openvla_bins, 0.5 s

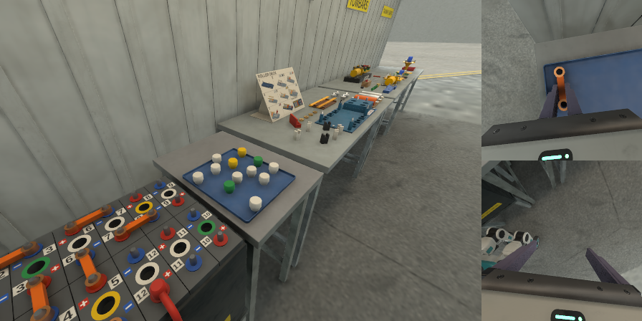R 492 101 315, 0 84 54, 99 -7 11, 128. L -903 397 197, -30 61 73, 69 -39 61, 17. Base. Camera 464, 0 -84 -54

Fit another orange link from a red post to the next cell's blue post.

128 128 128 128 128 128 255 130 114 120 128 128 128 0 128 128 128
